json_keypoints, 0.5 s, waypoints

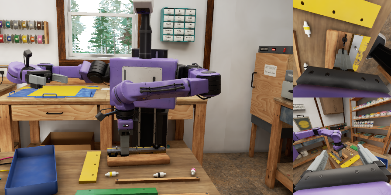R 482 -267 274, 32 95 -7, 95 -31 5, 94. L 526 20 39, 0 0 -100, -95 -32 0, 3. Camera 1383 243 413, -97 -17 -20, -17 98 2
{"right": {"points": [443.7, -380.6, 282.1, 427.5, -249.2, 271.0, 535.6, -284.9, 276.5]}, "left": {"points": [526.3, 19.7, 158.7, 515.1, 15.8, 38.8, 537.1, 23.2, 38.7]}}

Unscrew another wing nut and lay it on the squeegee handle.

{"right": {"points": [443.6, -380.4, 282.1, 427.5, -249.1, 271.0, 535.6, -284.7, 276.5]}, "left": {"points": [526.2, 19.4, 158.3, 508.1, 13.2, 38.4, 544.3, 25.3, 38.3]}}
